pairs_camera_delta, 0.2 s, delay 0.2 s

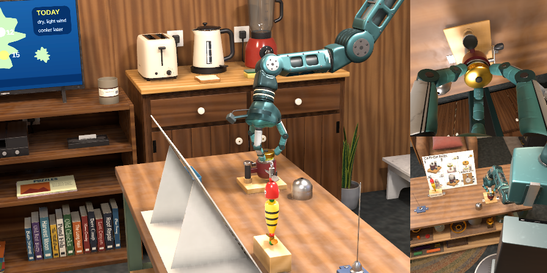R 175 44 1899, 11 90 43, 41 -44 80, 43, tips 0 -31 152, 25 15 152, -25 15 152. Base. Camera 697, -3 -96 -29

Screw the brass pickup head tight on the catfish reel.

position x=+0 y=+0 z=+1 rotation rx=+1.4 ry=+25.8 rz=+8.2 grip=-15 thumb thumb_x=+0 thumb_y=+17 thumb_z=-6 index index_x=-20 index_y=-12 index_z=-10 middle middle_x=+19 middle_y=-12 middle_z=-9 | base forward=+0 left=+0 turn_left=+0.0
